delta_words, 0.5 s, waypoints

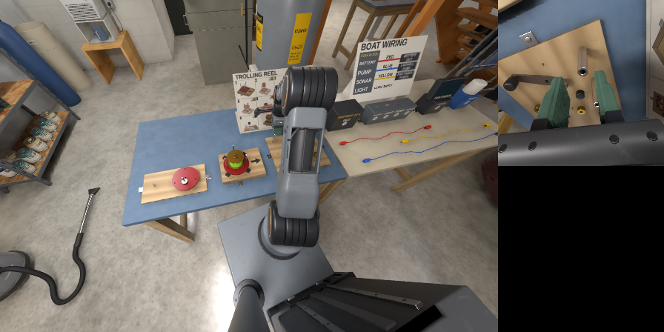R 136 600 591, 0 100 -1, -4 1 100, 32. Base. Head -22 58. Camera 1536, 0 85 53, 100 0 0

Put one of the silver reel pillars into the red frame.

R left 2 down 35 away 2 tipaway 0 B500500500
